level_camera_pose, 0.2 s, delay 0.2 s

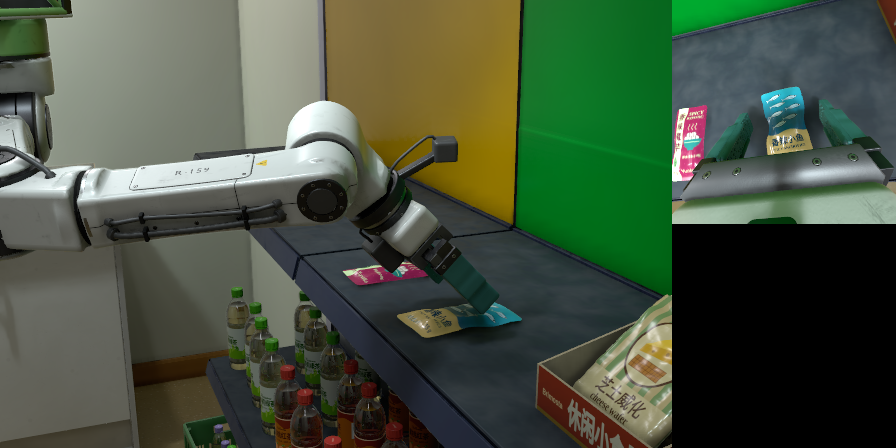R 130 304 859, 65 73 23, 33 0 -94, 94. Camera 350, -1 26 96, 100 2 0
R532576465565573523533500406094

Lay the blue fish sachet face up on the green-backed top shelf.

R521563461
